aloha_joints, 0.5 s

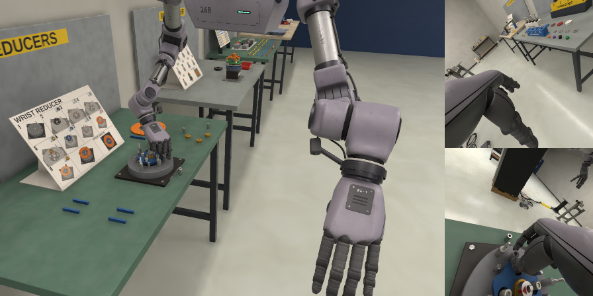R joints -49 22 113 61 -52 -86, 81 -253 73, -1 4 -100, 35 94 3, 4, tips 15 34 124, 22 61 126, 5 45 63, -12 43 55, -28 40 51. L joints 22 23 86 23 -72 -2, 593 424 300, 0 0 -100, -100 0 0, 96, tips 15 12 123, 26 -105 124, 5 -106 125, -16 -106 122, -40 -102 103. Torso joints 732. Base. Camera 1010 416 692, -81 -36 -46, -42 91 3
[0.390, 0.401, 1.504, 0.409, -1.254, -0.027, 1.00, 0.015, 0.012, 0.123, 0.026, -0.105, 0.124, 0.005, -0.106, 0.125, -0.016, -0.106, 0.122, -0.040, -0.102, 0.103, -0.863, 0.378, 1.968, 1.062, -0.899, -1.494, 0.04, 0.015, 0.034, 0.124, 0.022, 0.061, 0.126, 0.005, 0.045, 0.063, -0.012, 0.043, 0.055, -0.028, 0.040, 0.051, 0.732, 0.000, 0.000, 0.000]

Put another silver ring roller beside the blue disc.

[0.390, 0.401, 1.506, 0.409, -1.255, -0.027, 1.00, 0.015, 0.012, 0.123, 0.026, -0.105, 0.124, 0.005, -0.106, 0.125, -0.016, -0.106, 0.122, -0.040, -0.102, 0.103, -0.860, 0.379, 1.959, 1.070, -0.897, -1.503, 0.15, 0.015, 0.025, 0.125, 0.022, 0.065, 0.126, 0.005, 0.045, 0.064, -0.012, 0.042, 0.056, -0.027, 0.039, 0.051, 0.731, 0.000, 0.000, 0.000]
